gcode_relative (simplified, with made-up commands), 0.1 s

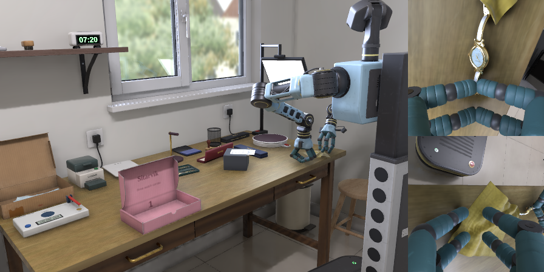R 387 -154 24, -24 52 -82, -19 80 56, 16, tips 19 -16 131, 19 16 131, -19 16 131, -19 -16 131. L 344 46 -2, 1 -2 -100, -92 -40 0, 0, tips 19 7 109, 19 -6 107, -19 -5 108, -19 5 108. Base. Camera -896 1318 584, 84 -48 -25, -51 -86 -3

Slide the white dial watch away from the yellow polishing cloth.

T1 G91 G1 X0.0 Y0.0 Z0.0 A0.0 B0.0 C0.0 S15.9
